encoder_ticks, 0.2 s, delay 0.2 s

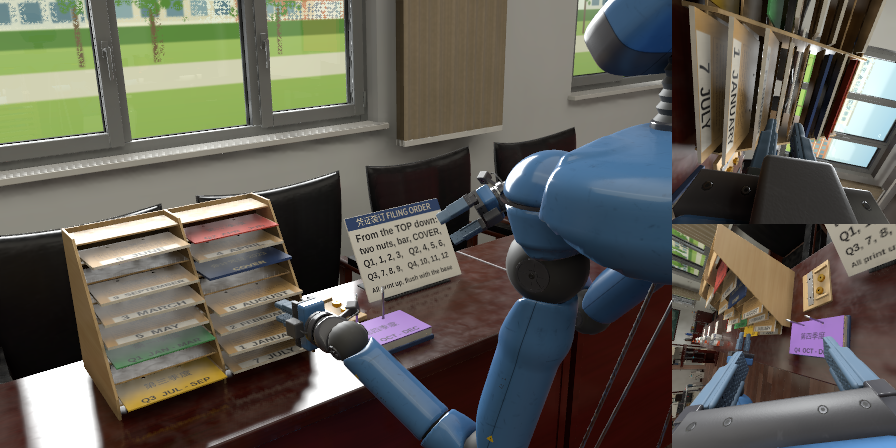R joints 4 32 121 50 -105 -150, 589 -87 1031, 49 70 -51, 25 -68 -69, 94. L joints 17 6 115 24 -37 69, 652 332 918, 100 5 -7, 7 0 100, 20. Torso joints 501. Base. Camera -483 953 1509, 79 -53 -30, -57 -82 -3
2094,2417,3426,2615,850,344,94,2241,2112,3351,2322,1629,2837,20,501,0,0,2048

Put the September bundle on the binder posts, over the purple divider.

2094,2417,3426,2616,850,344,94,2357,2241,3229,2514,1581,2681,20,501,0,0,2048
